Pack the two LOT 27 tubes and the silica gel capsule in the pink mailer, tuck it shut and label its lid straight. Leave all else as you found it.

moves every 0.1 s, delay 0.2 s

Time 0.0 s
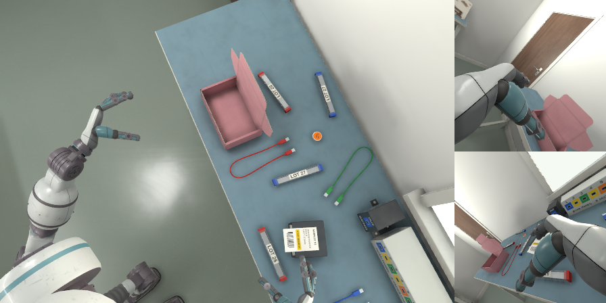C575 R551794227460528587590493544119t521486652i530630654m506630655e474847110 L429776351596519522520514403119t521513652i530370654m506370654e333838233

hold
Li499500500m500502500
Li497500500m500524498
Li494500500m500554482
Li493500499m502567454
Lm503549448
Lm502522462
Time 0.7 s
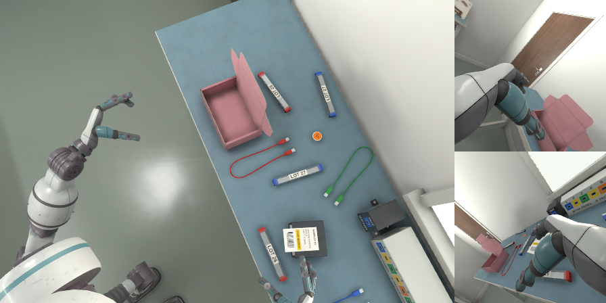C575 R552794227460528587590493544119t521486652i530630654m506630655e474847110 L429776351596519522520514403103t521514652i526371653m505410645e333838233

hold
Lm500502492
Lm500500494
Ri499500500m500498500
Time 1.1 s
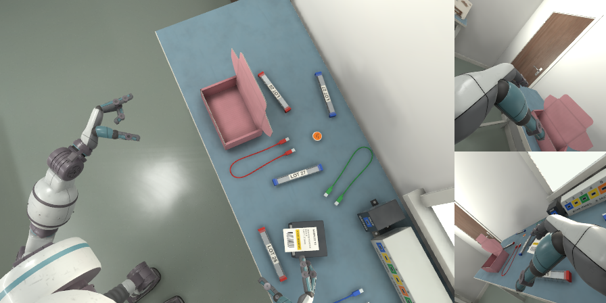C575 R552794227460528587590493544119t521486652i530630654m506630655e474847110 L429776351596519522520514403083t521514652i522375654m508445598e333838233

Ri497500500m500476498
Ri494500500m501446482
Ri493500499m502433454
Rm502451448
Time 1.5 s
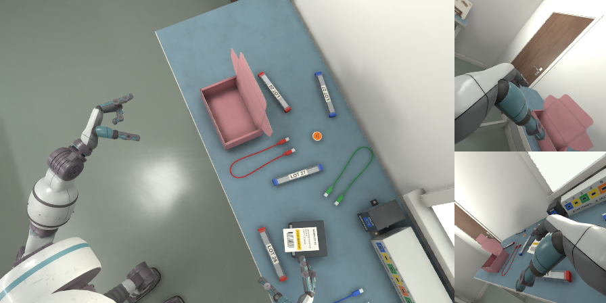C575 R552794227460528587590493544116t521486652i528629654m506616654e474847110 L429776351596519522520514403083t521514652i522375654m508445593e333838233

Rm502478462
hold
Rm501498492
Rm500499494
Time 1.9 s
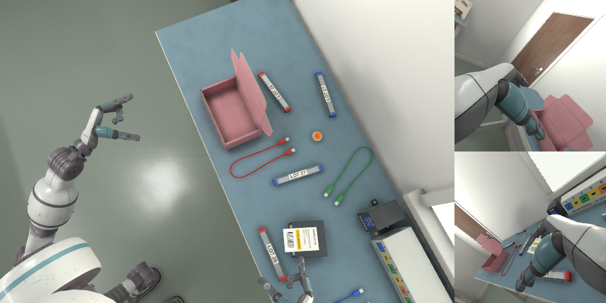C575 R552794227460528587590493544084t521486652i522626654m508555600e474847110 L429776351596519522520514403083t521514652i522375654m508445593e333838233

R500497500e504494492 L500497500
R500490500m500500498e510483479 L500491500e502494501
R500481500e515470470 L500481500e503487501
R501474500e517463470 L500474500e504482503
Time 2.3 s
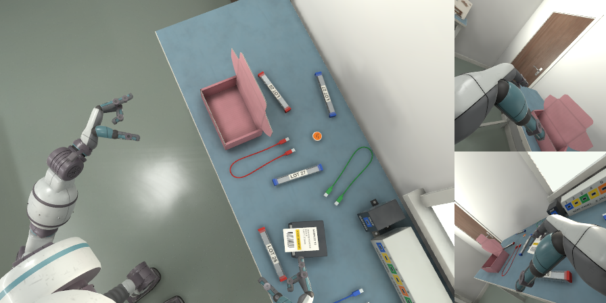C575 R552793227460528587590492544083t521486652i522625654m508554593e474846110 L429776351596519522520514403083t521514652i522375654m508445593e333838233

R501469500501500499500e518460472 L500469500501500499500e504480505
R500471500e515464477 L500472500e504481504
R500476500e510468483 L500476500e504481502
R500478500e507469486 L500478500e504481501
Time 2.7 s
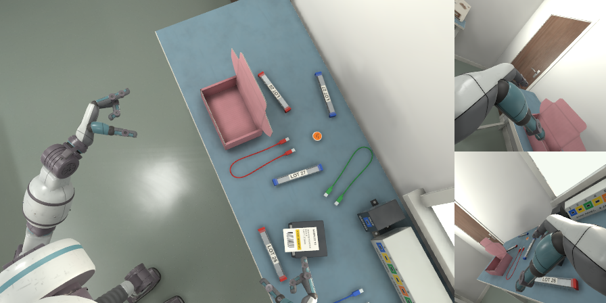C575 R552782228460527587589491544083t521486652i522625654m509554593e481833098 L429765351596518523520514403083t521514652i522375654m508445593e335832235

R500478500e507467485 L500478500e504480501
R500479499e507466484 L500478500e504480500
R499483499e506465483 L500482500e504480497
R499491499499500501500e503467482 L500490500499500501500e503482493
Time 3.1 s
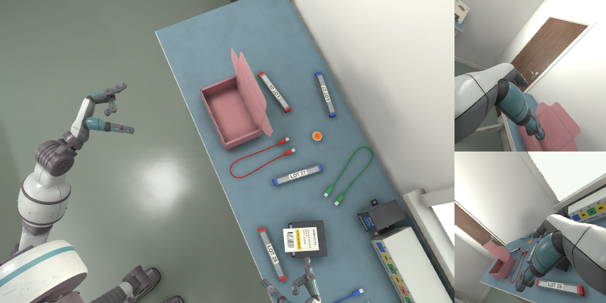C575 R552773228460527587589491544083t521486652i522625654m509554593e485820092 L429755351596518522520514403083t521514652i522375654m508445593e336824236

R499499500e504477485 L500499500
R500503500e503490491
hold
hold
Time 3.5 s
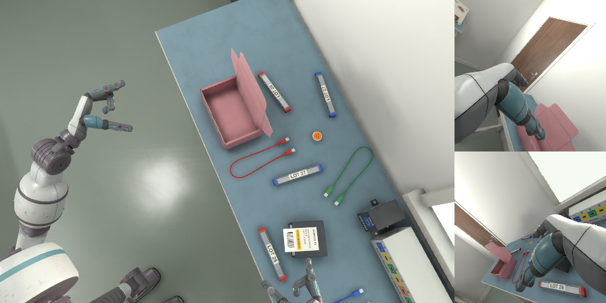C575 R551770227459528587589492544083t521486652i522625654m509554593e487807085 L429752351596519522520514403083t521514652i522375654m508445593e337817234

hold
L523510499497502504500t500499500i499501500
L548520498495504508500t500496501i499505500
L564524495494505511500t500493501i500507500
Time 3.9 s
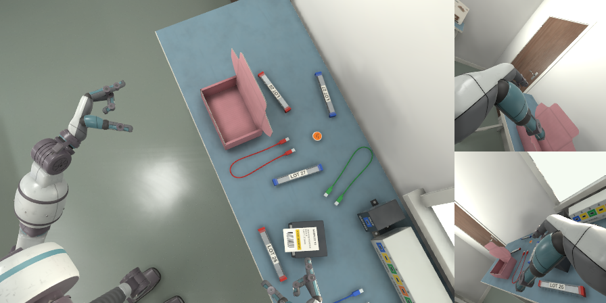C575 R552770227460528587590492544083t521486652i522625654m509554593e488807084 L429752351596519522520514403083t521514652i522375654m508445593e337817234

L565521491495504511500t500491501i500507499
L564516486496504512500t500490501i500506499
L564512482497503513500t500489500i500507499
L564508479498502514500t500489500i500508500
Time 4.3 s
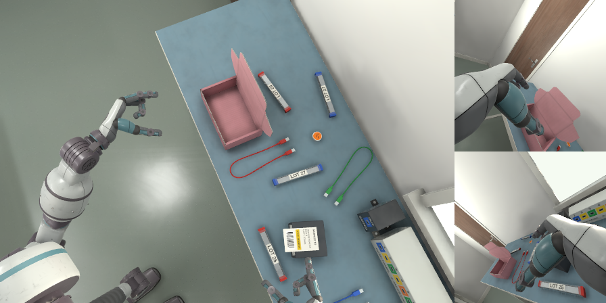C575 R552770228460528587590492544083t521486652i522625654m509554593e488807084 L454762348593533514512508401069t522505653i522385655m508445593e349822243

L564506476499501514500t500489500i500510500
L562503471499499513500t500490500i500511500
L559501465499498511500t500489500i500511500e550500522
L556499460498497508500t500490500i500511500e543497523
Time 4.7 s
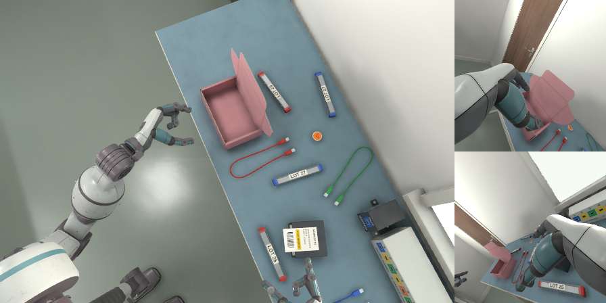C575 R552770227460528587590492544083t521486652i522625654m509554593e488807084 L480766339586550512509508401051t522492653i521396655m508445593e369825254

L554501459497496506500t500490500i500505500e536493528
L554508460495495505500t500491500i500505500e539493522
L553515462494495506500t500501500e539492518
L553523462492496506500t500498499i501508499m500500498e538492517
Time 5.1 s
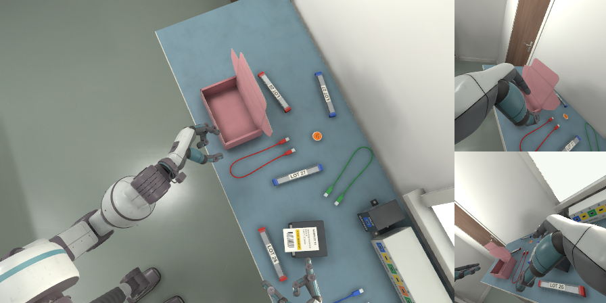C575 R551770227460528587590492544083t521486652i522625654m509554593e488807084 L502767323579559515514506401034t522480653i522406655m508445593e388825262

L551525462492497506500t500499500i500502500m501500500e535489522
L549526460494496506500t500495500i500501500m500500501e537490515
L547525461496496506500t500499500i500501500m500500501e542494497
L548529470498496505500t500495499i501506499m500500499e540498484
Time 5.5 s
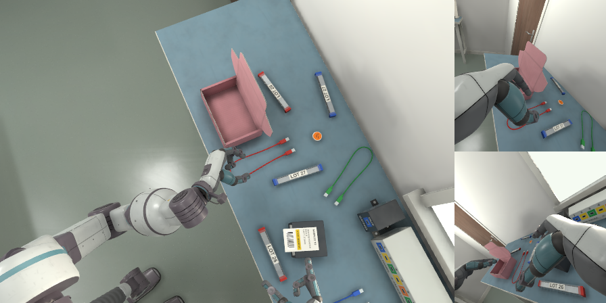C575 R552770227460528587590492544083t521486652i522625654m509554593e488807084 L523776308573567514520498402028t522477653i522411654m509445592e403821269

L548534485499496504500t499500500i499500500m500500501e533498483
L547539504500496503500t500496500i500503500m500500499e525496490
L546543517500497502500t500500501i499497501m500500501e521495496
L546545523501497502500i500498500e518490514
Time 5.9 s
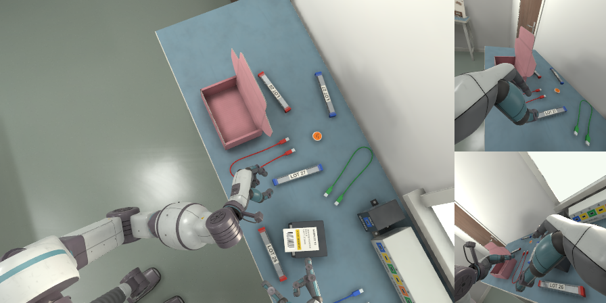C575 R552770227460528587590492544083t521486652i522625654m509554593e488807084 L542788298567572517527498404024t521474653i522413654m509446592e418820266

L543543522501497501500t500501500e517485528
L527527516501498500500e510487525
L510512508e502494512
hold
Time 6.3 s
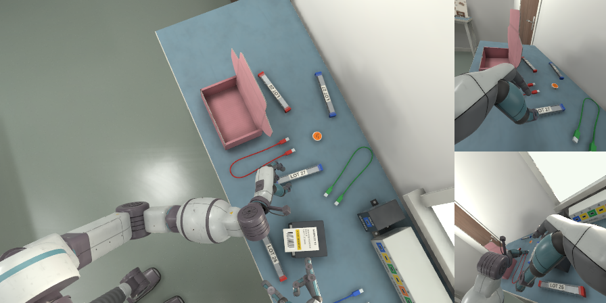C575 R552770227460528587590492544083t521486652i522625654m509554593e488807084 L560805306564573521532500405025t521474653i522411655m509446593e427816269

hold
hold
L511513506e504496506
L521526511500501500500e507490516
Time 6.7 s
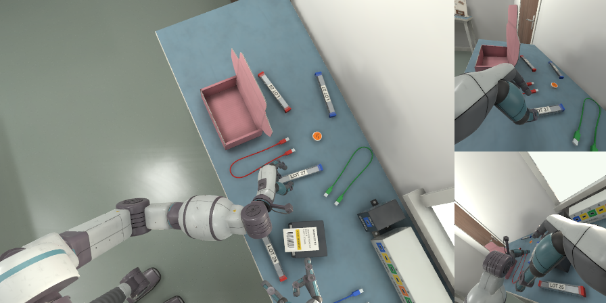C575 R551770227460528587590492544083t521486652i522625654m509554593e488807084 L560806306565573521531500405025t521474653i522410655m509446593e428814272

L525534513e509490515
L521532511e508494507
L515531506e505499499
L509526504t500498500i500501500
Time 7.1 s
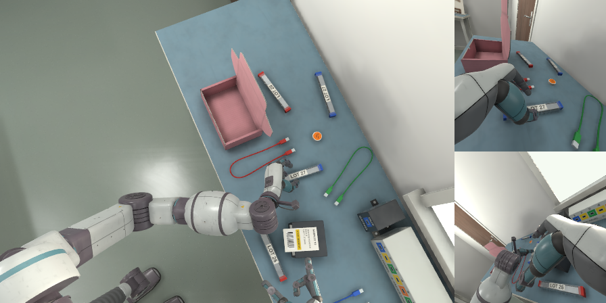C575 R552770227460528587590492544083t521486652i522625654m509554593e488807084 L568816310565573521531500405025t521474653i522410654m509446593e430811277

L504517502t500494500i500504500
L502508501t499491500i501508500
L501508501t498488500i501511500
Lt498488500i501512500
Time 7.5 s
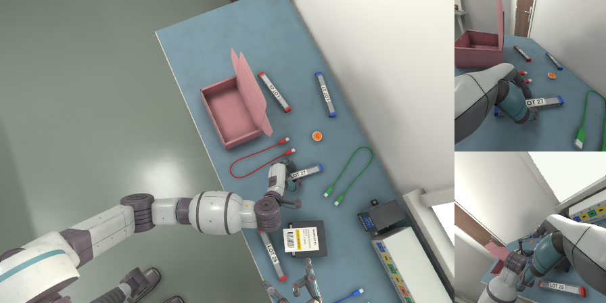C575 R551770227460528587589492544083t521486652i522625654m509554593e488807084 L572824312565573521531500405023t524472653i523411655m509446593e432811276

Lt497500499i501512500
Lt497498498i500502499m500500499
Lt497494497i500504497m500500496
Lt498489497i501507496
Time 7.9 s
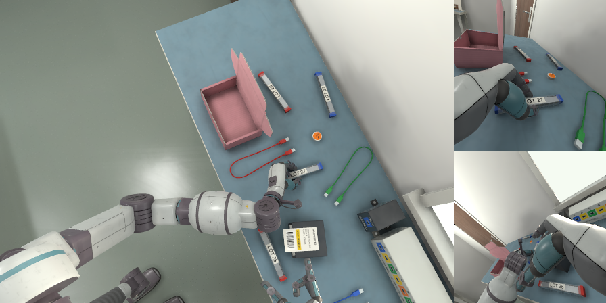C575 R551770227460528587589492544083t521486652i522625654m509554593e488807084 L572824312566572521531500405012t525466654i524422656m509446593e431811276

Lt498486497i501511497m500500496
L500496501t497488498m500500496
L498478501m500500496
L498459501e507492508
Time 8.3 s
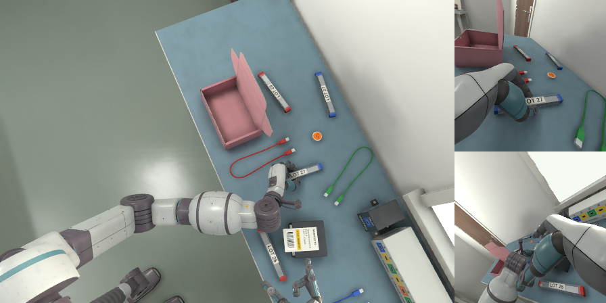C575 R551770227460528587590492544083t521486652i522625654m509554593e488807084 L572824311566573521530500405009t525463652i524423654m509445588e431811276

L498447500t501491498i501509498m500500496e511489511
L498445499t502490498i501510498m500500496e514488511
L499445499e517488509
L501442500m500500496e520485510
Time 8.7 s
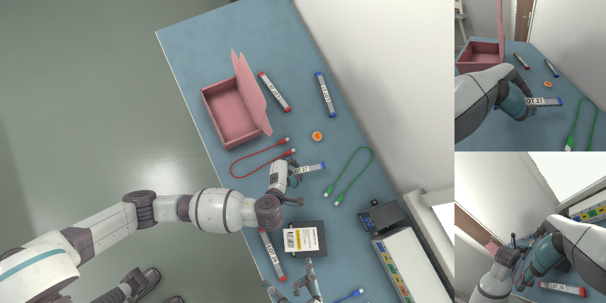C575 R552770227460528587589492544083t521486652i522625654m509554593e488807084 L571808312565573521531500405008t522462653i523422654m509445584e434809278

L501442501m500499497e522483510
L500442500e523481510
L500441500e524479509
L501442500e526477509
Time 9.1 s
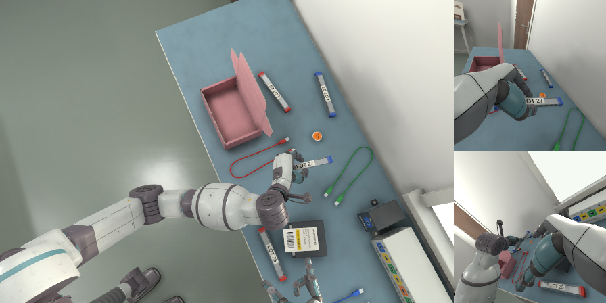C575 R552770227460528587590492544083t521486652i522625654m509554593e488807084 L571785312565573521531500405008t522462653i523422655m509445579e441804282

L501442501e527476510
L501443500e527474510
L501441500e527472509
L501440500t503490498e528469509
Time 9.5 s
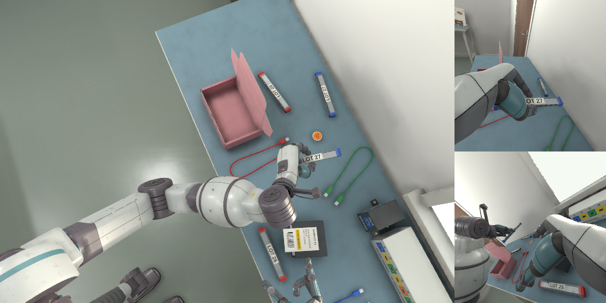C575 R552770227460528587590492544083t521486652i522625654m509554593e488807084 L571762311565573521530500405009t522462653i523422655m509444579e451795286

L500442501e527468509
L500455500
L500476500
L500495500
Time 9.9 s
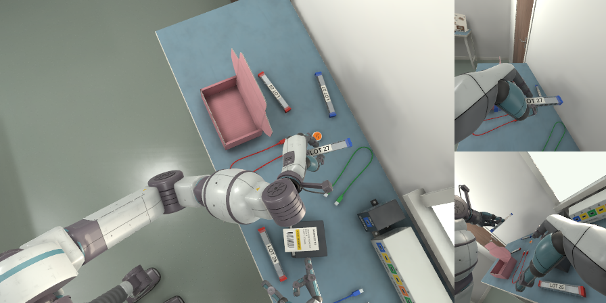C575 R552770227460528587590492544083t521486652i522625654m509554593e488807084 L571739311565573521530500405009t524462653i523422655m509444579e462783289

hold
hold
hold
L500500500 B501502501
B502507502
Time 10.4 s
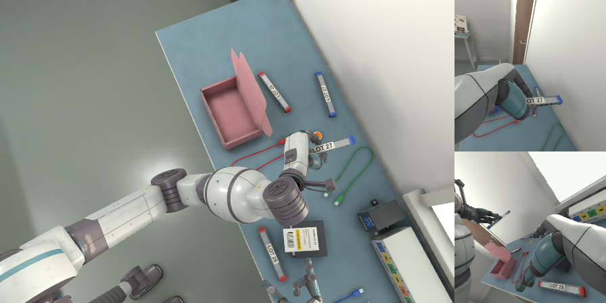C575 R552770227460528587590492544083t521486652i522625654m509554593e488807084 L571735311565573520530500405008t524462653i523422655m509444579e465779290

B503512503
B504518504
B505522506
B506527508
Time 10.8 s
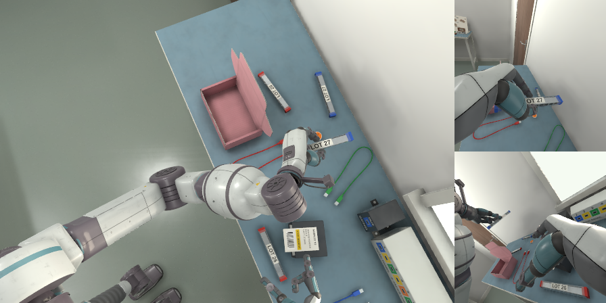C575 R550770231459527587589492544083t521486652i522625654m509554593e487807087 L569735315565573521531500405009t524462653i523422655m509444579e464779292

B507530509
B508534509
B509536510
B509539510
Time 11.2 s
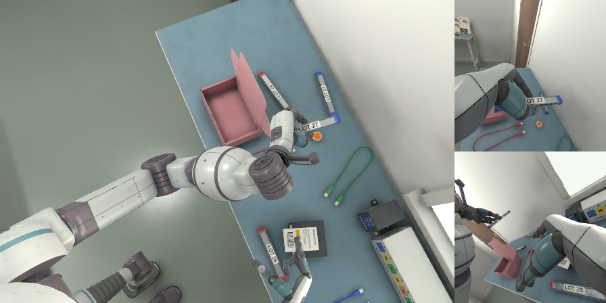C575 R544770244457527586588492546083t521486652i522625654m509554593e485807098 L561735328564573522533500406008t524462653i523422655m509444579e457779303

B509540511
B509541511
B510540511
B510540511
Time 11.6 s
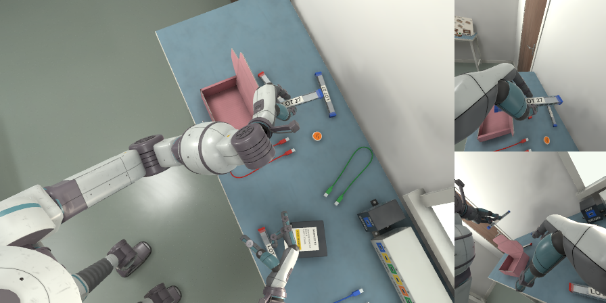C575 R535770263455528585587492549083t521486652i522625654m509554593e480807114 L550735348564573524536500407008t524462653i523422655m509444579e447779318

B509538511
B508536510
B508533509
B507530508
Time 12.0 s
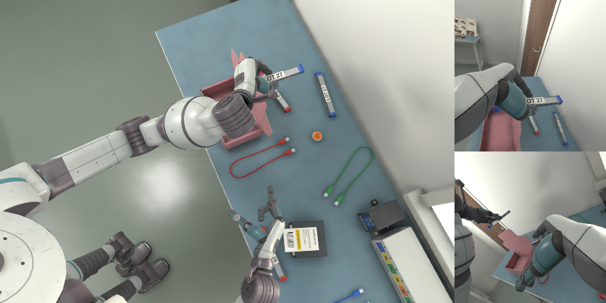C575 R526770282452528583585492552083t521486652i522625654m509554593e475807131 L537736367563573526539500408008t524462653i523422655m509444579e435779334

B506526507
B505522506
B505518505
B503512504
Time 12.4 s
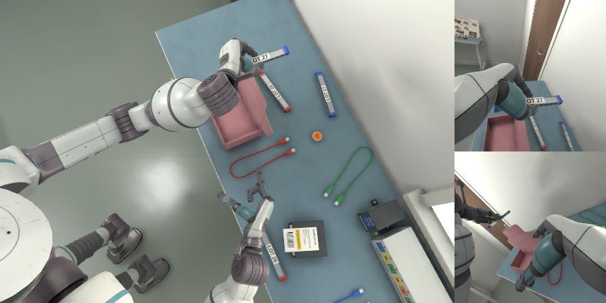C575 R518770295450528582584492553083t521486652i522625654m509554593e471807144 L528735380562573527540500409008t524462653i523422655m509444579e426779346

B502507502
hold
L501499498
hold
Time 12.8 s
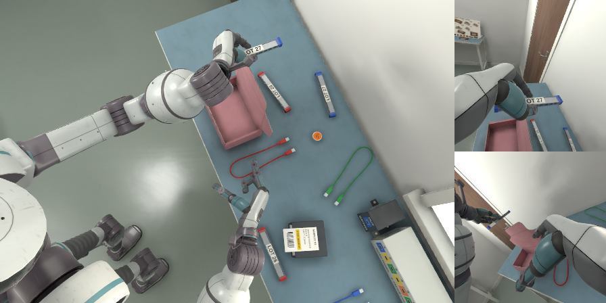C575 R515770300450528582584492554083t521486652i522625654m509554593e469807150 L524735386562573528541500409008t524462653i523422655m509444579e422779352

hold
hold
R521508509497502499500t500501500i499498500 L476507502502510500500
R543515517494504498500t500504501i499495500 L452514502504521500500
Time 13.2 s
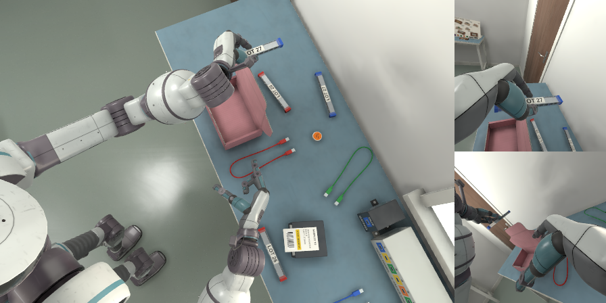C575 R516770300450528582584492554083t521486652i522625654m509554593e469807150 L525735385562573528541500409008t524462653i523422655m509444579e422779352

R555519525493505498500t500508501i500493500 L436520505505526499500e413542521
R553519529493505498500t500510501i500494499 L436519505505527499500
R551519532492505498500t500511500i500494498 L440522503506529499500
R550519534492506498500t500511500i500494499 L447526500506531499500
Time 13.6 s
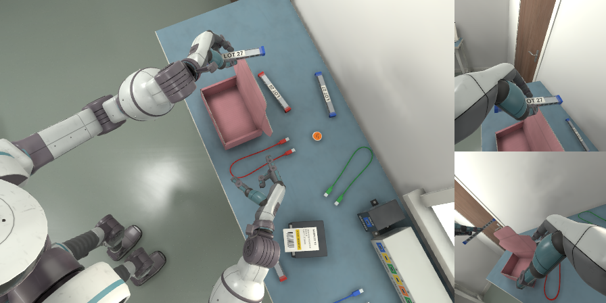C575 R532776307454534582586494551073t522492653i521617656m509554593e478806156 L507741386568572515517505402008t524462653i523422655m509444579e403790357

R548518537492506497500t500511500i500492500 L462533497506532499500e403517503
R545519541492506497500t500511500i500491500 L478538495506532499500
R544518544492506497500t500511500i500489500 L498545493506532499500
R543518546493506498500t500511500i500489500 L515550491506531498500
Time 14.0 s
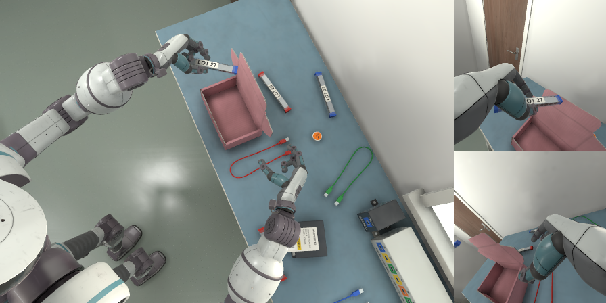C575 R551784320460543581589497546055t522506653i522608655m509554593e491806172 L489752385570571493476514404008t524462653i523422655m509444579e365800360

R542517547493506498500t500511500i500489500 L528553489505530498500
R542517547492506497500t500510500i500495500 L533553489505528498500
R541517547492507497500t500509500i500495500 L535551490505527498500
R540517546492507497500t500499500 L535551489505527498500
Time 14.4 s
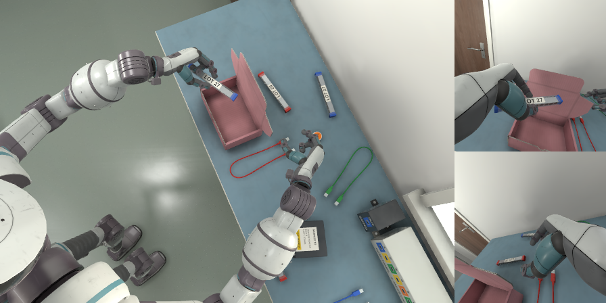C575 R569791338466552579592499540035t522519653i522594655m509554593e500804192 L496772380563572471439522424008t524462653i523422655m509444579e347800361

R540517546492506497500t500502499i501492499m500500498 L536551489505527499500
R541517546492506497500t499500500i500498500m499500500 L534548490504525499500
R541518547493506497500t500501500m500500501 L523531494503516499500
R541518547493506497500t500504500i500497500m500500499
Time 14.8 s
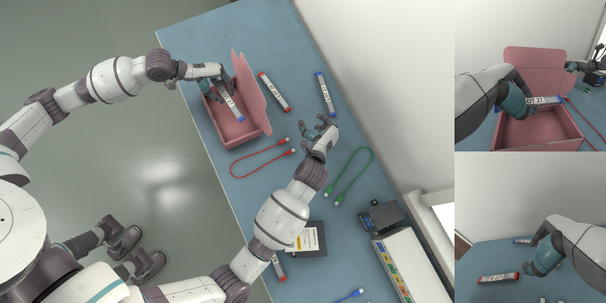C575 R585798356473561575594500533028t522523653i522589654m509554592e508799215 L509792375549575456416528453008t524462653i523422655m509444579e350795366

R540516547493506497500t500501500i500501500m500500501 L500500500500501499500
R537513544493506497500t500501500i500499500 Lt501492498i501508498
R524510529495504498500t500501500i500502500m500500501 Lt500496499i500505499
R510504512497503498500t500501500 L501500500t500497499i500504499m500500501
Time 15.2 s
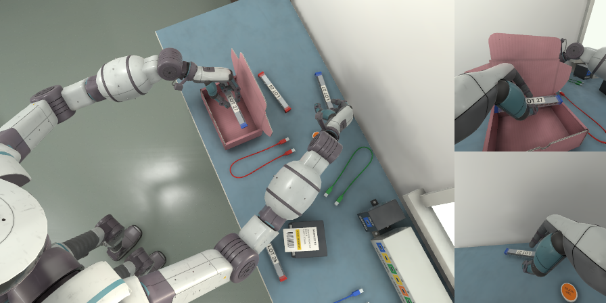C575 R602805375480568571596501527025t521526653i522588655m508554592e513788239 L513798374546575452412529462009t524462653i523422655m509444579e356794367

R502502500
Lm500500502
hold
hold
